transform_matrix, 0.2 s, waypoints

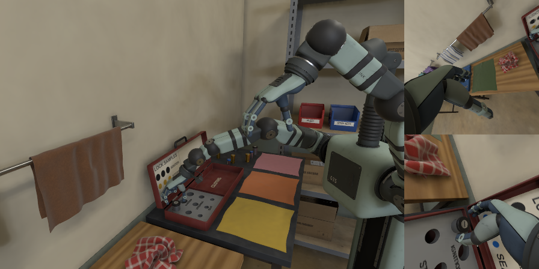R 719 -172 71, -3 -1 -100, 100 -4 -3, 54, tips 12 7 105, 20 72 105, 5 75 105, -8 34 55. L 521 213 471, 0 0 -100, -100 0 0, 81, tips 13 10 103, 18 -89 104, 3 -89 105, -11 -90 102. Base. Camera 734 672 616, -14 -94 -30, -99 16 -2
right matrix: 0.040 0.999 -0.028 0.719 0.999 -0.040 -0.014 -0.172 -0.015 -0.028 -1.000 0.071; gripper: 0.054; thumb: 0.012 0.007 0.105; index: 0.020 0.072 0.105; middle: 0.005 0.075 0.105; ring: -0.008 0.034 0.055
left matrix: 0.000 -1.000 -0.003 0.521 -1.000 0.000 0.000 0.213 0.000 0.003 -1.000 0.471; gripper: 0.081; thumb: 0.013 0.010 0.103; index: 0.018 -0.089 0.104; middle: 0.003 -0.089 0.105; ring: -0.011 -0.090 0.102
base: 0.000 0.000 0.000

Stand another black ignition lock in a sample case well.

right matrix: 0.039 0.999 -0.029 0.709 0.999 -0.040 -0.014 -0.174 -0.016 -0.028 -0.999 0.098; gripper: 0.055; thumb: 0.012 0.006 0.105; middle: 0.005 0.073 0.105; ring: -0.008 0.033 0.056
left matrix: 0.000 -1.000 -0.001 0.520 -1.000 0.000 0.000 0.213 0.000 0.001 -1.000 0.472
